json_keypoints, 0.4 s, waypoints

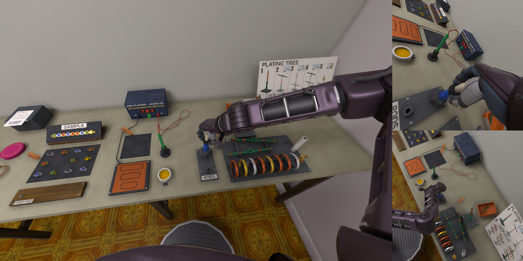R 436 9 127, 0 -1 -100, 61 79 -1, 26, tips 12 20 104, 19 59 105, 6 58 106, -8 34 55, -18 33 50. Base. Head 7 51. Camera 127 8 561, 63 8 -78, 13 -99 0
{"arm": {"points": [436.2, 10.0, 247.1, 421.8, -8.8, 127.3, 449.7, 27.5, 127.0], "thumb": [12.5, 20.2, 104.4], "index": [19.5, 59.0, 105.2], "middle": [5.5, 58.2, 105.8], "ring": [-8.1, 33.9, 55.3], "little": [-17.9, 32.8, 49.8]}, "base": [0.0, 0.0, 0.000], "head": [0.129, 0.887]}

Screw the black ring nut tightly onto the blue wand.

{"arm": {"points": [437.5, 9.5, 247.7, 422.5, 8.5, 127.7, 451.9, 10.1, 127.6], "thumb": [12.7, 24.9, 103.6], "index": [20.0, 56.0, 105.3], "middle": [5.6, 53.9, 104.2], "ring": [-8.2, 33.9, 55.6], "little": [-17.5, 32.9, 49.2]}, "base": [-0.1, 0.1, 0.000]}
